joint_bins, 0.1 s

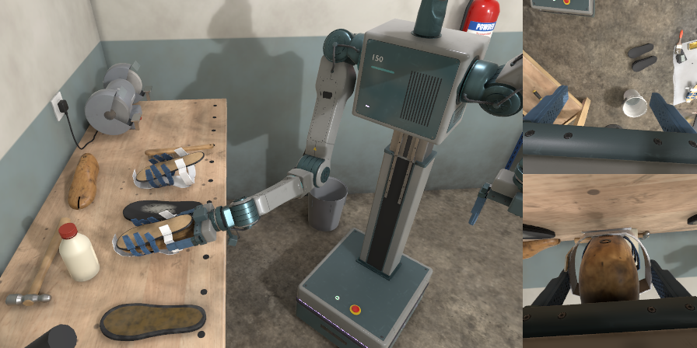R joints 26 -7 77 116 56 -121, 766 -315 87, 67 -67 -30, 71 71 0, 97. L joints -17 144 122 131 -48 25, 451 379 312, 0 0 -100, 0 100 0, 110. Torso joints 803. Camera 1165 358 856, -60 -52 -61, -66 75 0

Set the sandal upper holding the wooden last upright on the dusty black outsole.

129 127 132 130 131 123 204 128 128 128 129 128 128 255 128
